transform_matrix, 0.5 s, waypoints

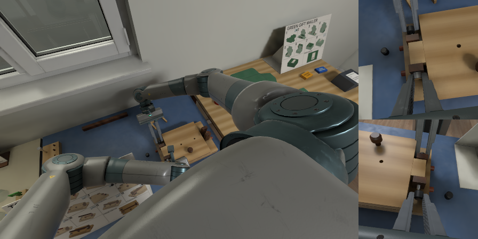R 460 -185 54, -62 16 -77, 25 97 0, 19. L 326 -153 51, 46 -11 -88, -25 -97 0, 17. Base. Head -39 57. Camera 110 -46 818, 42 -34 -84, -63 -78 0
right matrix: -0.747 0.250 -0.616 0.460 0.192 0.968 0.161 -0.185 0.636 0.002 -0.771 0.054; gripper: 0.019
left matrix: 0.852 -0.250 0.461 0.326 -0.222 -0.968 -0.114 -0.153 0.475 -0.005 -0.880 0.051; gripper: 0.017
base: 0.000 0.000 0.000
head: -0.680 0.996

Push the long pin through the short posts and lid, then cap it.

right matrix: -0.747 0.250 -0.616 0.453 0.191 0.968 0.161 -0.186 0.637 0.002 -0.771 0.053; gripper: 0.000
left matrix: 0.851 -0.252 0.461 0.326 -0.224 -0.968 -0.117 -0.154 0.475 -0.004 -0.880 0.051; gripper: 0.000
head: -0.678 0.996
